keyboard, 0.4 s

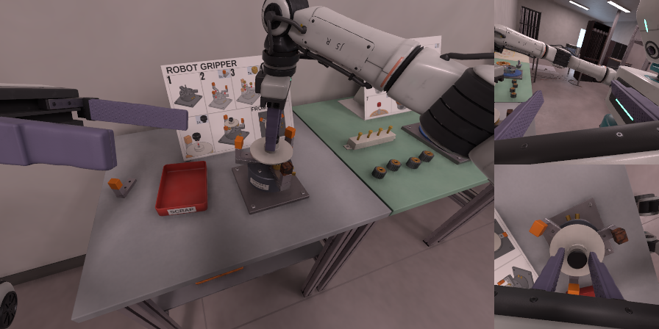R 63 312 427, 0 100 0, -25 0 -97, 45. L -90 107 163, 99 7 -10, -6 -40 -91, 128. Head -1 43. Camera 476, 0 68 73, 100 0 0

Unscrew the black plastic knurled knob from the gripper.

R> x40
